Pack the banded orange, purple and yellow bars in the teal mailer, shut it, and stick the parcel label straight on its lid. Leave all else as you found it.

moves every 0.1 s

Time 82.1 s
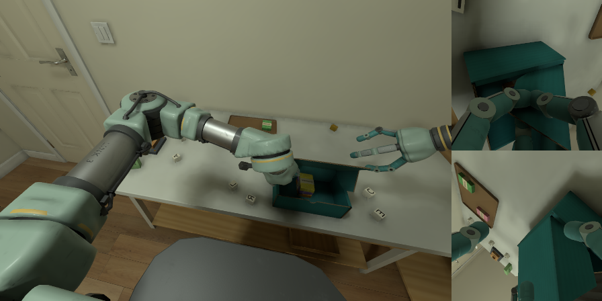C545 R603601350443572539478533408089t500447647i546526647m454527647e637557256 L542612338537583542461473588002t500510645i505502644m493491645e454557336

R462509522505484502500
R459510514504485502500
R457511510504486502500
R456511509503486502500
R456512508503486502500
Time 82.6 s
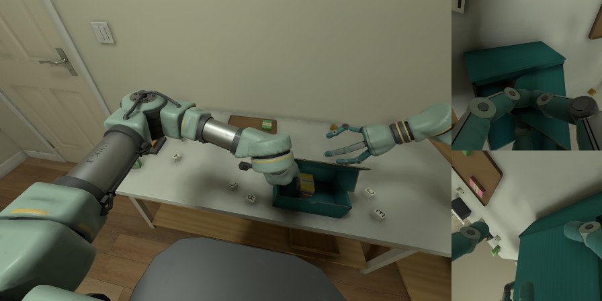C545 R586606358432568529498538407089t500447647i546526647m454527647e630562270 L542612338537583542461473588002t500510645i505502644m494491645e454557336

R456511508503485503500
R456511508504485503500
R459511508503486502500
R467511506502490501500
R477512504501494500500
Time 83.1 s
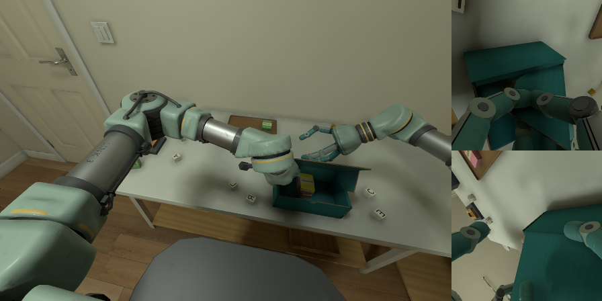C545 R569611361425564517515542410089t500447647i546526647m454527647e622566281 L542612338537583542461473588002t500510645i505502644m494491645e454557336

R488512501500498499500
R494511499 Li483506489m514512489
Lt500494497i491501494m508508494
R498503498500500499500 Lt500503500i504494500m497502499
Lt500508501i511490502m491498501
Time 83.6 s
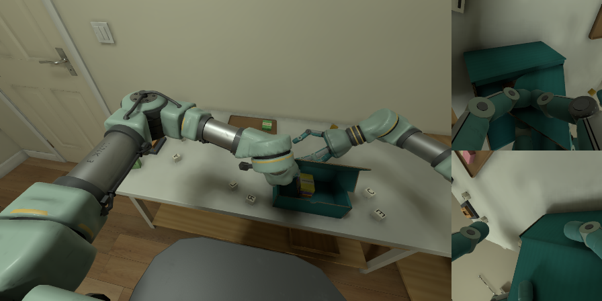C545 R565616361425565515518542411089t500447647i546526647m454525647e620569283 L542612338536583542461473588003t500511645i506501644m493491645e454557336

Lt500508502m490498502
Rm501503500 Li509490503m491499502
Li504495501m496500501
Rm501504500 Lt500501500i501498500
L498495497t500504500i503498500m497498500
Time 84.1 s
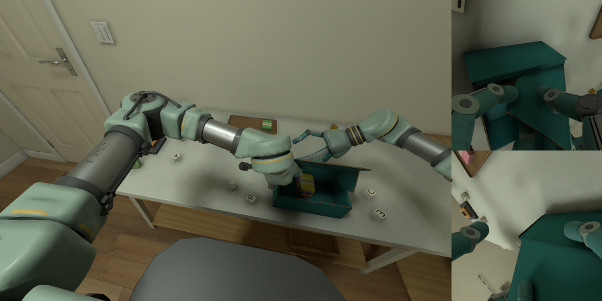C545 R565616361426565515518541411089t500447647i546526647m454524647e620568283 L542613337537583542461473588023t500519647i517490647m483491646e454558336

Rm501505500 L494484491500501500500
L489474483498503501500t500495500i496502500m504502500
L483471472495507503500t500494500i496503500m504502500
Rm501505500 L481474465491511506500
R499499499m501505500 L485477460489514508500t500495500i496503500m504502500
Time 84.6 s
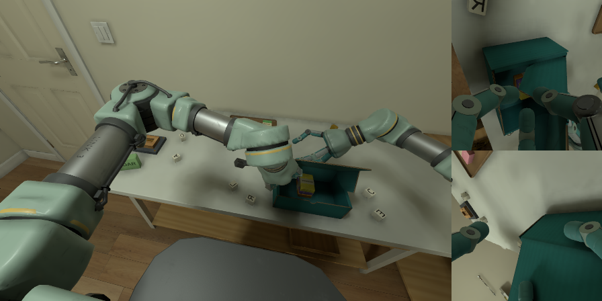C545 R565616361425565515518541411089t500447647i546526647m454525647e620568283 L538605331537585537466475591019t500516647i515491647m485491647e451551336

R499499499m501505500 L493477460487516509500i496502500m504502500
L507477461486517509500i496502500m504502500
Rm502505500 L519476464486517509500t500496498i495503498m505503498
L528475468486517508500t500499500i498501500m502501500
L534475473487517508500
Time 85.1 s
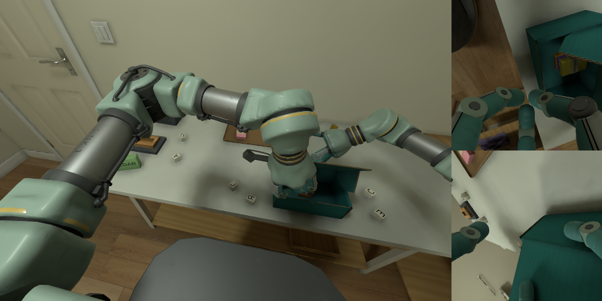C545 R565616361426565515518541411090t500447647i546526647m454526647e620568283 L539596314531594511491491599007t500511646i510494646m490494646e459544335

L538477483487517508500t500501501
L541479493487517509500t500501500
L543480504487517509500
L542482509488516507500
L529488508492510504500
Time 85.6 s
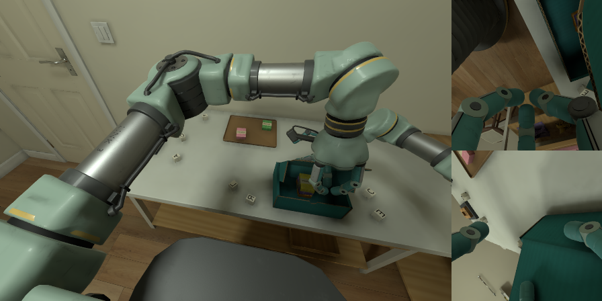C545 R565616361426565515518541411090t500447647i546526647m454527647e619568283 L558586309516597483519514597008t500512647i510494647m490494647e480537328

L513494504
hold
hold
hold
hold
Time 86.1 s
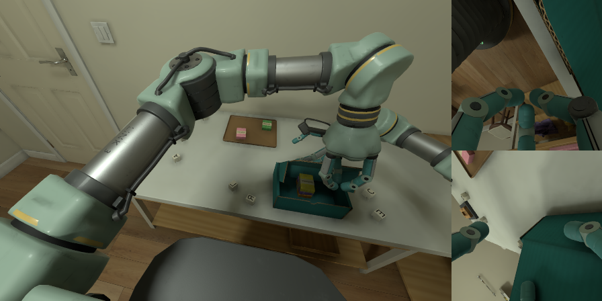C545 R565616361426565515519541411089t500447647i546526647m455528647e619568283 L562585310514597480523517596008t500512647i510494647m490494647e484536326

Rm500503500
R499499498499501499500m500502500 L500499500500500500500
R498500497495504498500 L502499505498501500500
R497500495491507496500 L504499510497501501500
R496500495491507496500 L504501511
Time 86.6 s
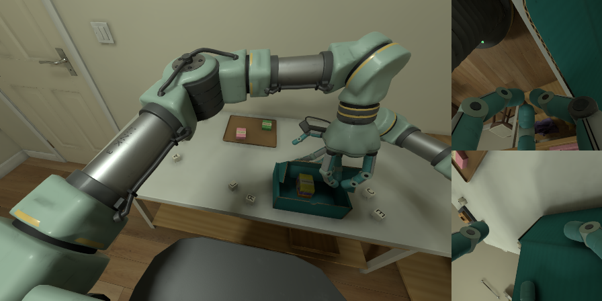C545 R564616361428568514515535407089t500447647i546526647m455528647e619568283 L563585313513597477523519595008t500512647i510494647m490494647e485536326

R497499497494505497500 L502504507
Rm499501500 L500508499499500500500
L498512492
R498498498501499499500 L497515488501499499500
Rm499499500 L497518487502499499500
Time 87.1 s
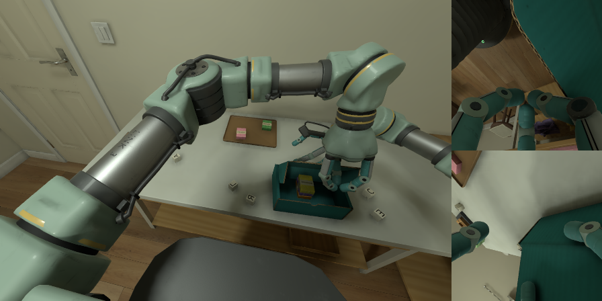C545 R564617360430570513513531406090t500447647i546526647m454528647e620566284 L563588312513596477523520595006t500510646i510494647m490494647e486539326

R499499498502498498500 L497519488503499499500t500503501
R499499499m500498500 L497519489503499500500
R498499498502498498500m500499500 L496519490504499500500t500504502
Ri500502500 L497521491504499499500
R497499497501498498500 L497521492505499499500t500505502
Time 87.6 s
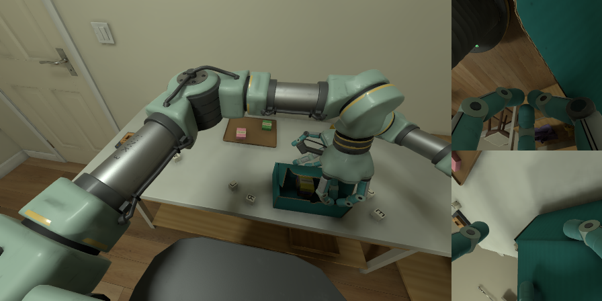C545 R564617360431571513516533407090t500447647i547524647m454527647e620566284 L562597307515598484522513597006t500509646i510494647m490494647e485543327

R498499498501498499500i499503500 L498522494505499499500
R497499497501498499500i498505500 L498522496506499499500t500506502
R498499498501499499500 L499523498505499499500t500507502
R497499497 L499523500506498498500t500508503
R497499497500500499500i496506500 L499524503506498499500t500509503
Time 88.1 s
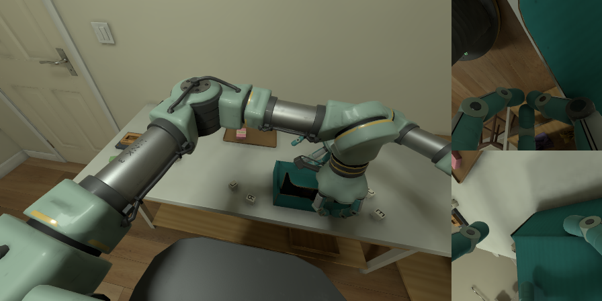C545 R564617360432572513520536409091t500447647i551522646m454527647e620565284 L562605304517598494521503598005t500508645i510494647m490494647e485547327

R496499496499500499500i494508500 L500523505506498498500
R496499496499500499500i492510500 L500523507506498499500t500511504
R497500496499500499500i491511500 L501522508506499498500
R497500495i490511500 L501521508506499499500t500510503
Ri490508500 L501518510505499499500t500508502e501514500
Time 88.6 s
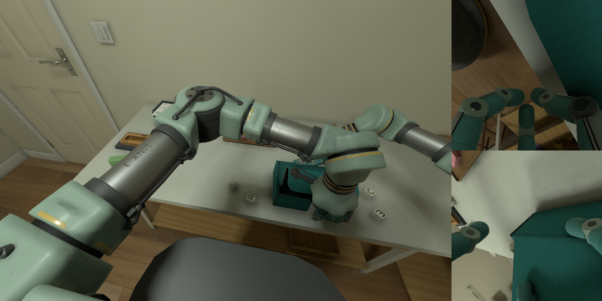C545 R564617360433573513522536410091t500447647i549526646m453524646e619565284 L563615306519598504519492598010t500514648i510494647m490494647e485551327

R497500495499501499500i490508500m502504500 L501517512505499499500
R497500496500500499500i490507500 L501516513505499499500
Ri491505500m503505501 L502515513504499499500t500503501
R497500497500499498500 L502514512503499499500t500501501
R497500496501499497500m503504501 L501512510
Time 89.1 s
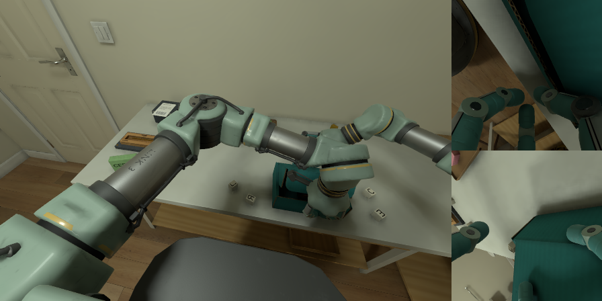C545 R563617359434574513523536410091t500447647i544531647m453526647e620565283 L564622312520598510517486598011t500517648i510494647m490494647e486555327

R496501495502497495500m503504500 L500511506t500499500
R495501494503495493500i495502500m503504500 L499510504t500498499
R495503494503494490500i495501500m503505500 L499509501t500498499
R494503494503493489500i495500500 L499507500t500498499
R494505494503493487500i496500500 L499505499
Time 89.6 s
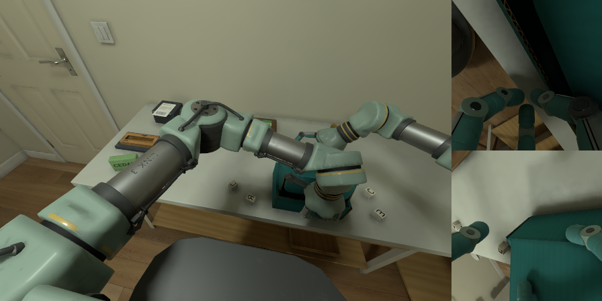C545 R562617358441580511534537414089t500447647i543530647m454523646e619562284 L564626313520597511517486597008t500512647i510494647m490494647e486558327

R493506494503493486500i497499500m504508500 L499504499
R493508494502493485500m503509501 L499502499
R494508495502494486500i498499500m503510501 L499501499t500501500
R495508496501496490500i498498500m502511501
Ri499498499m502512501 Lt500502500
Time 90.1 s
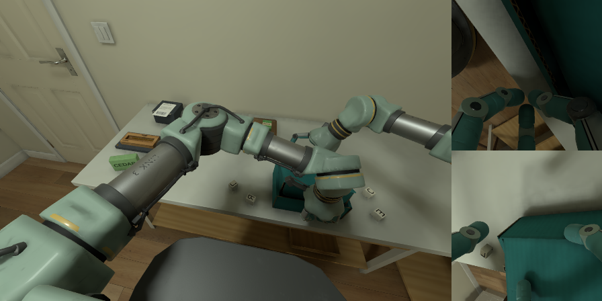C545 R561617357454588509547533418087t500447647i543528647m455522646e617557288 L564628312520597511517486598007t500510646i510494647m490494647e486560327

Rm501513501 L499498501
Ri501499499m501514501 Lt500503501
Ri502500500m501515501 Lt500504501
R499507497i503500500m500516501
Rm500517501 Lt500505501
R499508497501499497500m500518501
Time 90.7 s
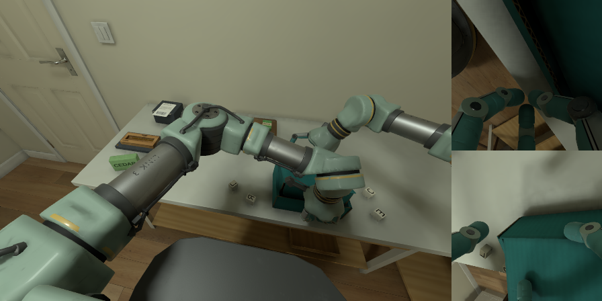C545 R561617357454589508547532418087t500447647i545526646m456523646e616556289 L564628312520597511517486597007t500511646i510494647m490494647e486560327

R499510497501499496500m499518501 L498499500
R499512496501498494500m499519501 L497500498t500505502
R498514496501498494500m498519501 L496501496
R498514496501498493500m498519500 L497501497
R498513496501498492500i500501501 L497501497
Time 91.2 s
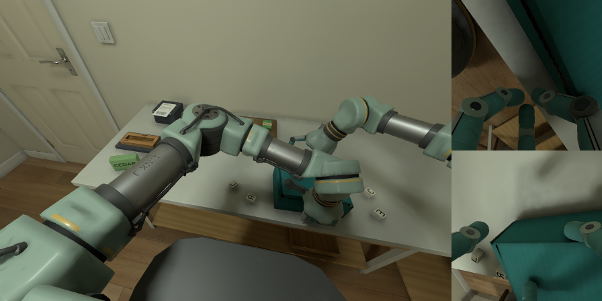C545 R561621357460591507550529418092t500447647i546526646m454534648e615556290 L563629311520597511517486597010t500515648i510494647m490494647e486560327

R498508497501498492500m499513499 L497502495t500499500
R497504498501497491500m501508499 L497503493t500497499
R497505497501497490500m503505499 L497503493
R496507498500497487500m503503499 L498502494t500498499
R496510498499497485500m504500500 L499502495
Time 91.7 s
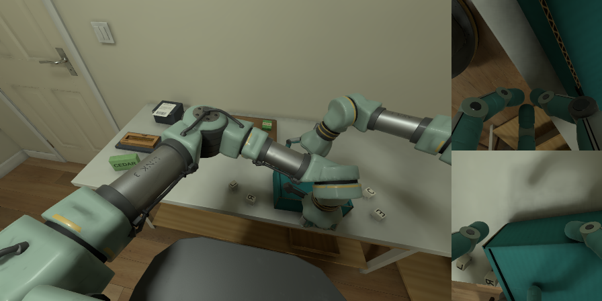C545 R560622357470595506556522420096t500447647i546527647m452539646e612553293 L563630309520597511517486598008t500513647i510494647m490494647e486561327

R496512498499497483500m505498500 L499502496
R496513499500497484500i500500499m506496501 L499501497
Rm506495502 L499500498
R499512499502499494500m507494503
Rm507491504
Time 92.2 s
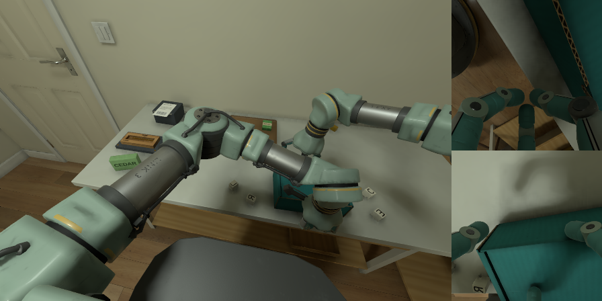C545 R560623357487599500561508421095t500447647i546526646m453538644e605549299 L563631308520597511517486598008t500512647i510494647m490494647e487562327

Rm508490504
Rm508489504 L499499500
R501506500i499501501m508487504 L498493498
R500492502m509486504 L497480491
R502479502t500505500i493497500m506486502 L493468488t500506500i506496500m494497500
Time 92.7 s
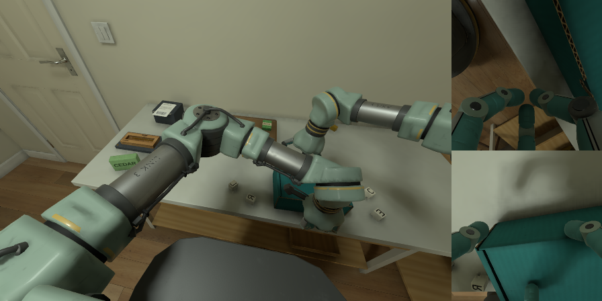C545 R560622356487599500562508422090t500447647i546526647m456530648e604548299 L562628306520597510517486598008t500512647i510494647m490494647e487561327

R505471499504503497500t500510500i489495500m507488500 L484466493502500500500t500511500i510494500m490495500
R511470491503505497500t500511500i490494500m508493499e510478490 L471473506504500500500m491495500
R516478483501507496500t500511500i490494500m511494499 L457483520507500500500
R520484479500508497500t500512500i489494500m511494500 L447491532509500499500
R521488478499508496500t500512500i489494500m511494500 L443495539510500499500
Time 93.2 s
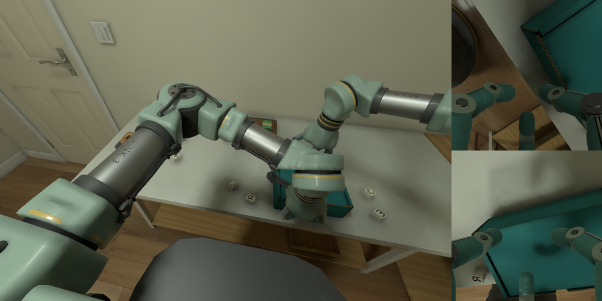C545 R565613352492600503556507418059t500462647i533519647m468519647e609540294 L550619311520596517517479596030t500523647i520488647m481489647e476551331

R522489478499509496500t500506499i492495498m508495498 L442496541509500499500
R522489477499509496500t500502500i498499500m502499500 L443496541509500500500
R522489477499509496500t500506498i493496497m508496497 L442496540509499500500
R522489477498508496500t500516495i482489492m519489492 L443496539510499500500
R522489477498508496500t500501500i499499500m501499500 L443495539510500500500
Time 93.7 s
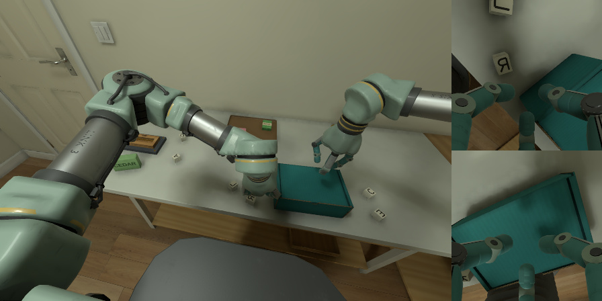C545 R575608343497600502545503411031t500475645i520512644m480511644e617536285 L525618329521593531516466593030t500523647i520488647m480489647e449547336

R522489477498509496500t500496502i505503503m495503503 L443496540510500500500
R519490480499508496500 L442496540510500500500
R512493487 L442496540510499500500
Rm498501500 L442496540509499500500e438497485
L443496540509500499500e438499481
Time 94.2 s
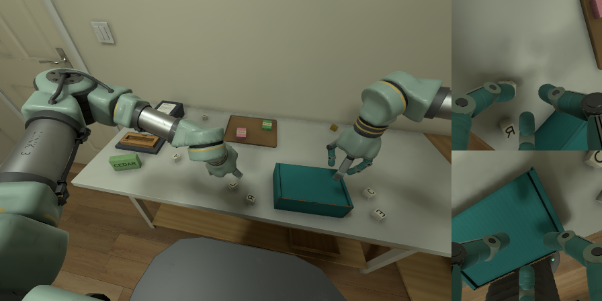C545 R583605336502600501537500407041t500471647i524514647m476514647e622533279 L501616347522587544516452587030t500523647i520488647m480489647e422545333

L443496540509500499500e440501478
L443495540510500499500e444504476
L443495540510499500500
L443497539510499500500
L443497539510499500500
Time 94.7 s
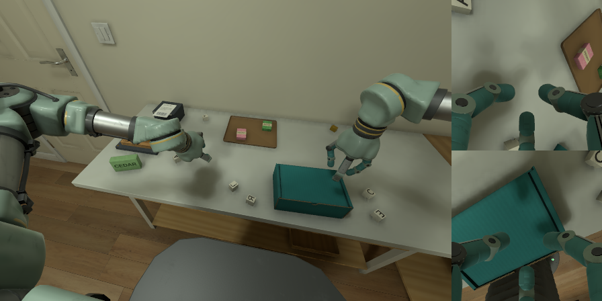C545 R583606336502600501537500407041t500471647i525514647m475514647e622533279 L474616367522579557515440578030t500523647i520488647m480489647e397547322

L443496540510500500500
L443495540510500499500e464508471
L444496540510500499500e469507473
L444496540510499499500e474507476
L444495540510499500500e479508479
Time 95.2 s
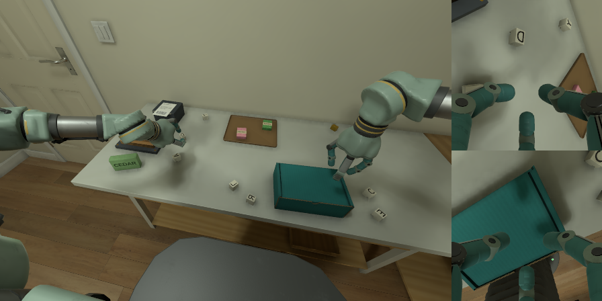C545 R583605336502600501537500407041t500471647i525514647m475514647e622533279 L450613386523570568514429569030t500523647i520488647m480489647e381550309

L444494540510499500500e484506483
L444497539510500500500e487508486
L444496540510500499500e491506489
L444495540510500499500
L447498540510499499500
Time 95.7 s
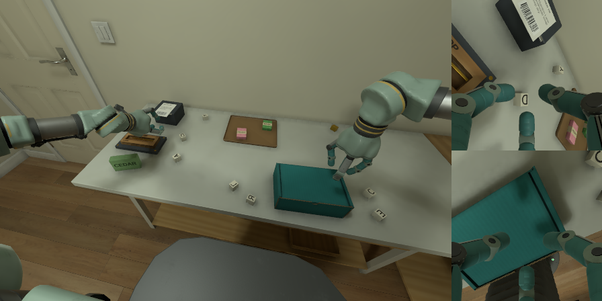C545 R583605336502600501537500407041t500471647i525514647m475514647e622533279 L428612402523560576513420559030t500523647i520488647m480489647e375553303

L455503540510499500500
L468513542510499500500
L486526544510500500500
L499533539509500500500
L505525525
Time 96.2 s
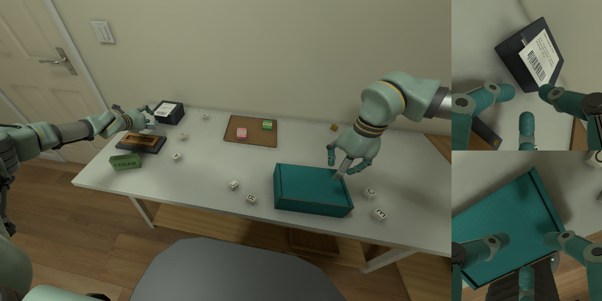C545 R583605336502600501537500407041t500471647i525514647m475514647e622533279 L415620423524548584513412546030t500523647i520488647m480489647e382562309

hold
hold
hold
hold
hold
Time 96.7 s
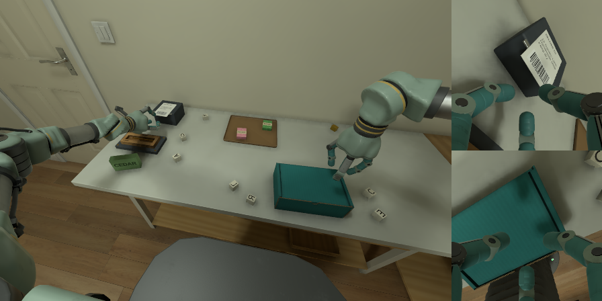C545 R583605336502600501537500407041t500471647i525514647m475514647e622533279 L415622424523547585512412545030t500523647i520488647m480489647e384566311

hold
R502500500 L503499498
L504498498
R502500499
L502498498
